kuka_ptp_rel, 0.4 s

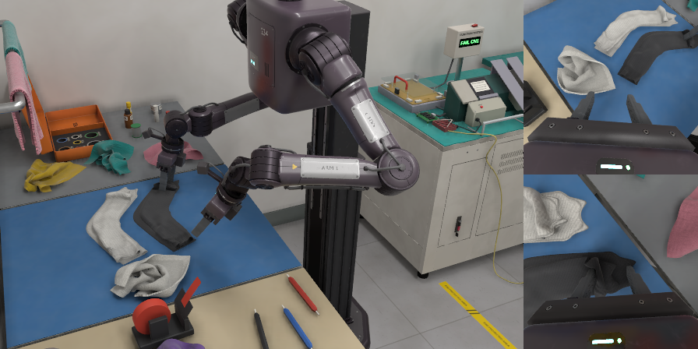R joints -25 7 -9 115 23 -78 26, 359 -236 797, 20 -9 -98, -60 -80 -5, 58. L joints -23 44 4 128 -61 -30 50, 381 192 914, 41 -41 -81, -71 -71 0, 59. Torso joints 803. Base. Camera 734 1333 1744, -36 -79 -50, -91 41 -1

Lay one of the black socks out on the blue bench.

R: PTP_REL {A1 0.24, A2 -0.92, A3 -0.03, A4 -0.17, A5 -0.27, A6 0.55, A7 -0.04}
R: GRIP(40.0)
